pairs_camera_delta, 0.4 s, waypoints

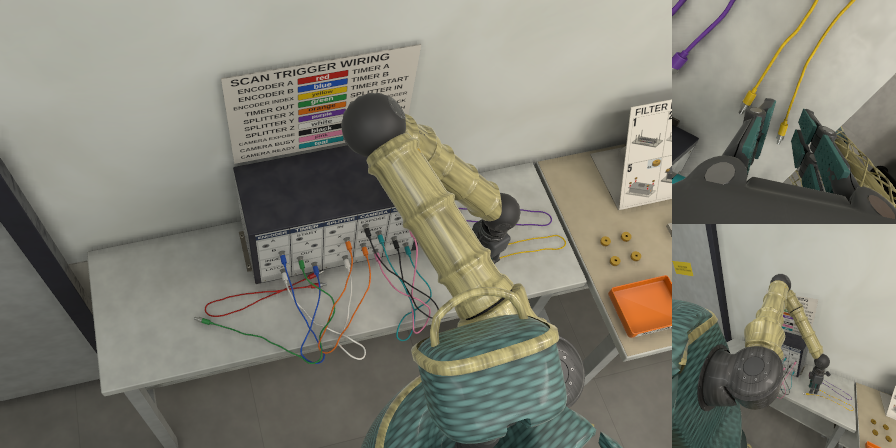R 363 90 1879, -4 50 86, 56 73 -40, 34. Base. Camera 1729, 3 -49 -87

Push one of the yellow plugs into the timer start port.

position x=+2 y=+24 z=+34 rotation rx=-0.1 ry=-0.6 rz=-0.9 grip=-9 | base forward=+0 left=+0 turn_left=+0.0
